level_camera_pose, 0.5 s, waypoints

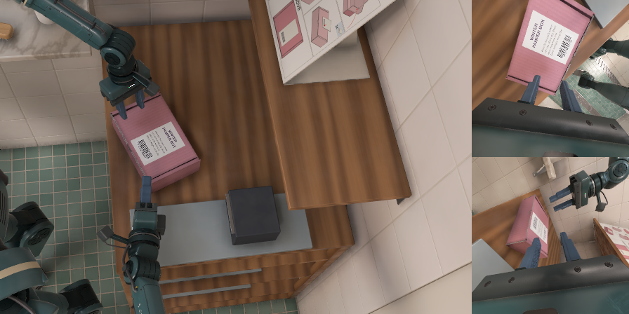R -68 1246 474, -3 20 98, 10 -97 20, 40. L -115 1256 680, 10 98 -16, -76 -3 -65, 40. Base. Camera 2156, 10 91 41, 99 -11 0
R483812368497520598510403520040 L471814420510598484424497435040 B500500500

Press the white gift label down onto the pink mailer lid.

R483812368497520598510403521040 L465808435509598484424497435040
